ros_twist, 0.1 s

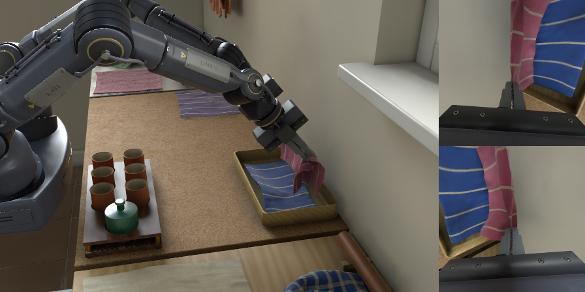R 723 -223 150, 65 0 -76, 76 0 65, 2. L 722 -44 149, 65 0 -76, -76 0 -65, 2. Base. Camera 358 -1169 676, 16 88 -45, 98 -18 -1

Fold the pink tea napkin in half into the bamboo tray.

right_twist: {linear: {x: -0.057, y: -0.003, z: 0.021}, angular: {x: -0.06, y: 0.32, z: 0.00}}
right_gripper: {position: 0.005}
left_twist: {linear: {x: -0.049, y: 0.002, z: 0.022}, angular: {x: 0.02, y: 0.32, z: 0.00}}
left_gripper: {position: 0.004}
cmd_vel: {linear: {x: 0.000, y: 0.000}, angular: {z: 0.00}}
